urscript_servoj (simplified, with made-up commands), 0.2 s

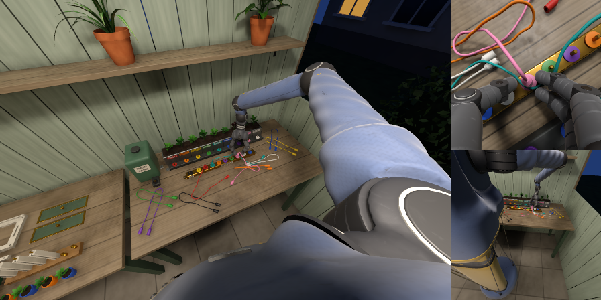R joints 88 41 -124 75 -65 28 70, 739 -405 909, -35 19 -92, 59 81 -5, 27, tips 0 -25 177, 15 23 178, -15 26 179. Torso joints 922. Base. Camera 130 -40 1735, 61 -26 -75, -40 -92 0
servoj([1.5289, 0.7182, -2.1699, 1.3005, -1.1428, 0.4839, 1.2140])
rq_move(209)
set_thumb([0.000, -0.025, 0.177])
set_index([0.015, 0.023, 0.178])
set_middle([-0.015, 0.026, 0.179])
set_torso([0.922])
set_base([0.000, 0.000, 0.0000])

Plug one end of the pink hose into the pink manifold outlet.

servoj([1.5648, 0.7560, -2.1849, 1.4083, -1.0799, 0.3718, 1.2459])
rq_move(213)
set_thumb([0.000, -0.025, 0.176])
set_index([0.015, 0.024, 0.178])
set_middle([-0.015, 0.021, 0.178])
